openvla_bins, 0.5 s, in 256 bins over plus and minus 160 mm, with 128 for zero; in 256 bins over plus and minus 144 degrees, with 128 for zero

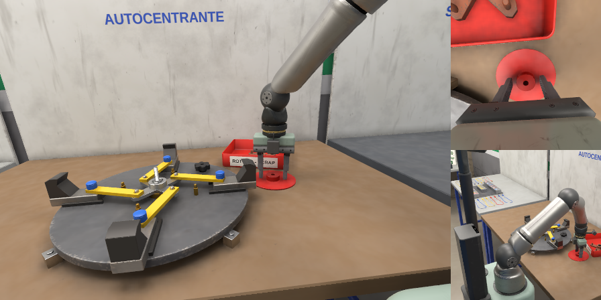R 141 71 651, 4 95 30, 97 3 -24, 58. Camera 287, -5 -95 -30

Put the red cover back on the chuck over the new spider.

128 129 128 128 128 128 42
